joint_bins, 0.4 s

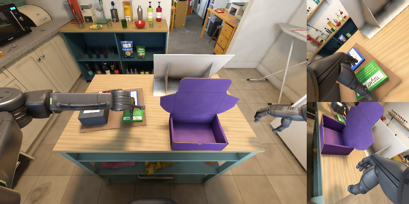R joints 27 106 -47 104 133 -43 -58, 400 -458 994, 0 0 -100, 76 64 0, 51, tips 12 8 104, 17 71 106, 3 71 106, -11 71 102, -23 73 92. L joints 85 39 -104 112 42 -70 88, 528 108 925, 0 0 -100, -100 -3 0, 81, tips 13 10 104, 18 -87 105, 3 -89 105, -11 -90 102, -23 -86 87. Torso joints 747. Base. Head 0 47. Camera 133 -2 1417, 68 0 -73, 0 -100 0

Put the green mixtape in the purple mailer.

128 128 128 128 128 128 128 162 128 128 128 128 128 128 128 128 128 128 128 128 128 128 128 114 124 125 119 113 132 135 253 128 128 128 128 128 128 128 128 128 128 128 128 128 128 128 128 128 128 128 128 128
